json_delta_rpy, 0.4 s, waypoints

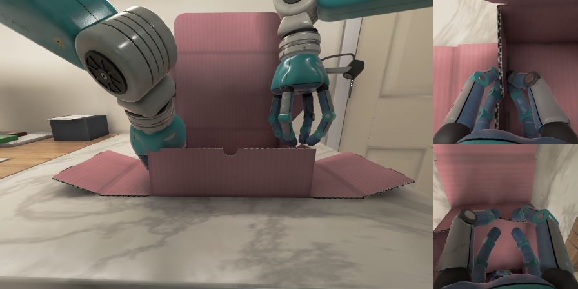R 483 -95 75, -14 -6 -99, -75 66 7, 27, tips 0 -20 123, 20 0 123, 0 21 123, -20 0 123. L 495 137 19, 63 11 -77, 60 -69 40, 1, tips 0 7 123, 9 0 124, 0 -8 123, -8 0 123. Base. Head 6 15. Camera 171 10 145, 96 10 -26, 10 -99 0

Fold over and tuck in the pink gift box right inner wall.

{"right": {"position": {"x": 6.7, "y": -12.9, "z": 42.2}, "rotation": {"roll": 6.2, "pitch": -7.6, "yaw": -0.4}, "grip": 0.21, "thumb": {"thumb_x": 0.0, "thumb_y": 0.5, "thumb_z": 0.2}, "index": {"index_x": 0.1, "index_y": 0.0, "index_z": 0.3}, "middle": {"middle_x": 0.0, "middle_y": -0.6, "middle_z": 0.3}, "ring": {"ring_x": -0.3, "ring_y": 0.0, "ring_z": 0.1}}, "left": {"position": {"x": -2.8, "y": 0.3, "z": -6.8}, "rotation": {"roll": 0.4, "pitch": -0.7, "yaw": -0.2}, "grip": 0.00, "thumb": {"thumb_x": 0.0, "thumb_y": -10.3, "thumb_z": -5.7}, "index": {"index_x": -14.9, "index_y": 0.0, "index_z": -9.0}, "middle": {"middle_x": 0.0, "middle_y": 14.9, "middle_z": -9.1}, "ring": {"ring_x": 12.2, "ring_y": 2.0, "ring_z": -7.5}}, "base": {"forward": 0.1, "left": 0.0, "turn_left": 0.0}}
